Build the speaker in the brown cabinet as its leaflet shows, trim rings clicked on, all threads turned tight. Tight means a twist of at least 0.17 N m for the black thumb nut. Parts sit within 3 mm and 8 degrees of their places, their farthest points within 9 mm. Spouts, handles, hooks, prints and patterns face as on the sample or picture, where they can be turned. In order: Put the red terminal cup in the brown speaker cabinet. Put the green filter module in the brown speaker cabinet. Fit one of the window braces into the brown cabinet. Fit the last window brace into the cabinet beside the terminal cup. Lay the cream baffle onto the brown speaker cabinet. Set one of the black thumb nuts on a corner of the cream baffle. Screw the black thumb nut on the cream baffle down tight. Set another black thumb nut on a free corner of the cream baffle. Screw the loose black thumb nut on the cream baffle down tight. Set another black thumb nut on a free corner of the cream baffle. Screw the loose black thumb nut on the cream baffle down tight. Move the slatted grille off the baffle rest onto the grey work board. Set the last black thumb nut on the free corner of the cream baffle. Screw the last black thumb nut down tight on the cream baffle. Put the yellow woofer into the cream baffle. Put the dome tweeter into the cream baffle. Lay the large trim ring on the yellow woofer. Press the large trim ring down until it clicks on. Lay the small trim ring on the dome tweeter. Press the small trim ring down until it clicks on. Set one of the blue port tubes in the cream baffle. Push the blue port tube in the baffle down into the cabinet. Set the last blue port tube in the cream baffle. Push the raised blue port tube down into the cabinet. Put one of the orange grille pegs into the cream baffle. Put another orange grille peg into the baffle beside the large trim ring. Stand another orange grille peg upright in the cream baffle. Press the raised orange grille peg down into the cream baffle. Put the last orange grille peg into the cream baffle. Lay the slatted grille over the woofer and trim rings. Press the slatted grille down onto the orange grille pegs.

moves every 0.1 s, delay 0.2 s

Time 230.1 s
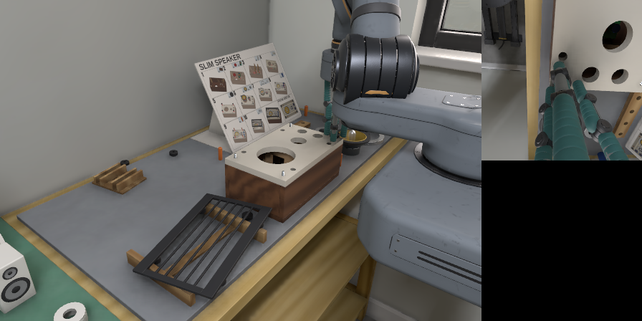C528 R559597473500600500402500480031e554479434

R500500500500442500500
R500500500500442501500
R500500500500442501500
R501500500500442501500
R500500500500442501500
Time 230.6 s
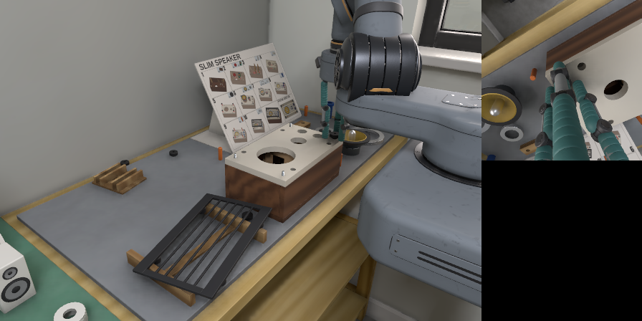C528 R558597472500600500467500406031e554478435

R500500500500442500500
R500500500500442500500
R500500500500442501500
R500500500500442501500
R500500500500442501500
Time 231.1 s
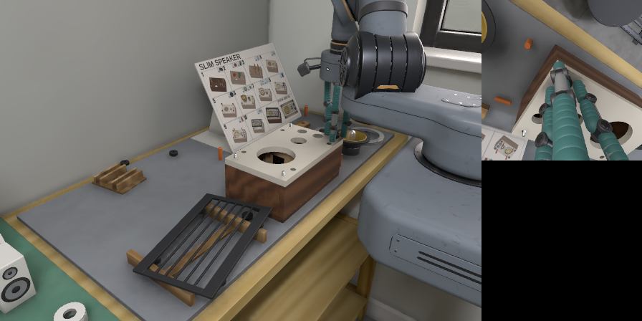C528 R558597472501600500568500427031e556477436

R500500500499442500500
R500500500499443500500
R500500500500442501500
R501500500500442501500
R501500500500442501500
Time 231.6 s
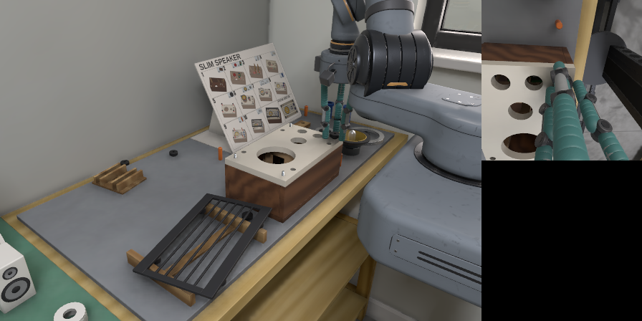C528 R558597472501600500597499525031e557475438

R500500500499442500500
R500500500499442500500
R500500500500442501500
R500500500500443501500
R501500500500443501500
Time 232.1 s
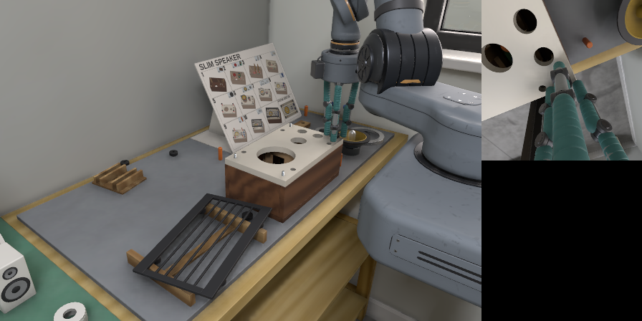C528 R558597472501600500523500597031e560474440

R500500500500442501500
R500500500500442500500
R500500500500442500500
R500500500499442500500
R500500500499446501488
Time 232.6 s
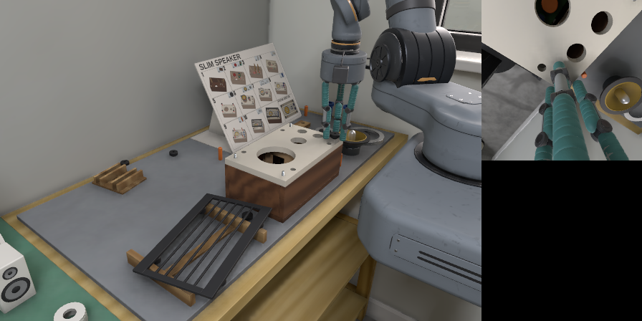C528 R559597472500600500425500567031e563474441

R500500500500463501500
R501500500500482500500
R500500499500494500500
hold
hold
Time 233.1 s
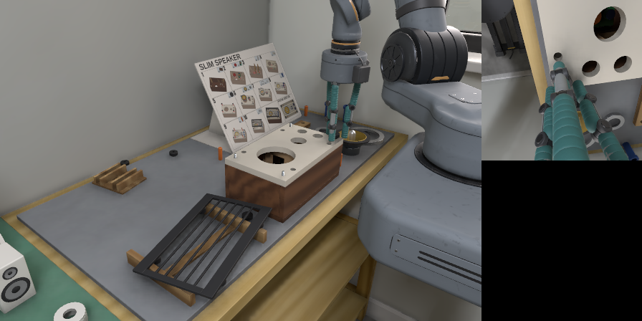C528 R559597472500600500400500505029e566474441

hold
hold
R500500500500500500495
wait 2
R500500500500524500500
R500500500500548500500
